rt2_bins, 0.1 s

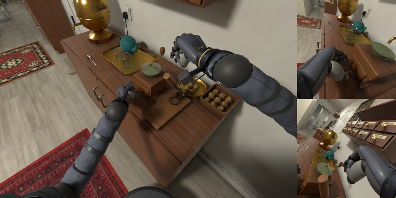R 567 -75 274, 59 31 -75, 66 35 67, 0, tips 21 44 81, 17 46 124, 6 44 74, -10 40 66, -22 39 60. L 590 81 49, 58 -54 -61, -69 -72 -2, 32, tips 15 -23 124, 21 -71 125, 4 -70 125, -12 -71 122, -28 -73 109. Camera 138 -17 548, 64 5 -77, 6 -100 -2

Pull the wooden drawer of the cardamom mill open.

0 128 128 128 128 128 128 255 128 128 128 128 128 128 128 128 128 128 128 128 128 128 128 128 128 128 128 128 128 169 128 128 128 128 128 128 128 128 128 128 128 128 128 128 128
